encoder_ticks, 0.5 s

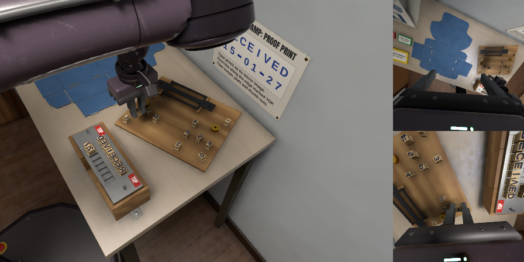R joints 98 27 -122 104 -60 0 -96, 437 -111 91, 1 0 -100, -99 16 -1, 15. L joints 134 13 -133 73 -76 49 144, 571 154 396, 0 0 -100, 9 -100 0, 110. Torso joints 789. Base. Camera 145 -501 635, 51 34 -79, 64 -76 8
3159,2354,659,3227,1361,2043,957,15,3574,2201,532,2877,1181,2607,3683,110,789,0,0,2048

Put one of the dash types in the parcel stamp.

3206,2451,661,3498,1318,1967,1126,0,3575,2200,532,2876,1181,2608,3682,110,789,0,0,2048
